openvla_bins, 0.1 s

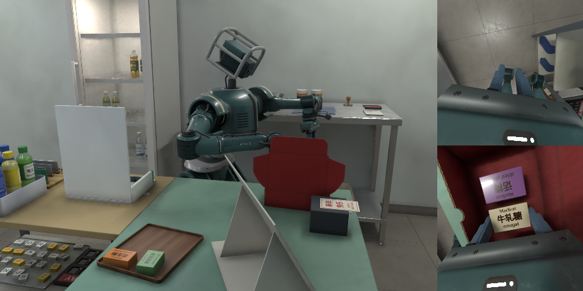R 261 178 1369, 32 94 14, -32 25 -91, 72. L 444 1 1773, 13 98 17, -59 21 -78, 25. Base. Camera 559, -1 -96 -26

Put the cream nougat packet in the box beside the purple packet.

128 128 128 128 128 127 190 128 128 128 128 128 128 58 128 128 128
